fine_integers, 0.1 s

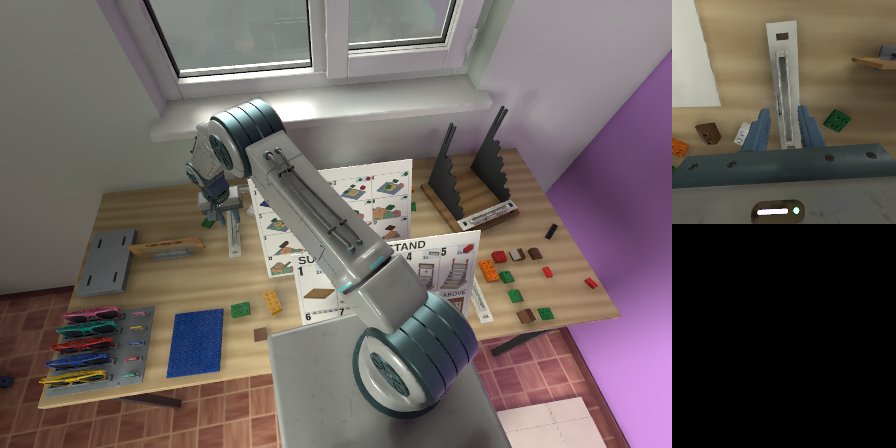R 593 309 56, 0 0 -100, 2 100 0, 32. Base. Head -14 57. Camera -9 133 872, 52 -13 -84, -25 -97 0
59288,30859,5649,-340,-31403,7,3243,0,0,0,-2503,9991

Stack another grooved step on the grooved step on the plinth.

59239,30868,5072,-333,-31407,-11,3244,-3,0,-2,-2499,9991
